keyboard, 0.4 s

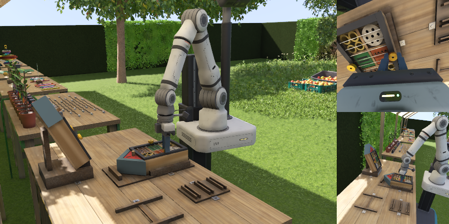R -22 488 1270, -1 100 0, 31 0 -95, 23. Base. Camera 594, -1 25 97, 100 2 0

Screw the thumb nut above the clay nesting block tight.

> e17 x23
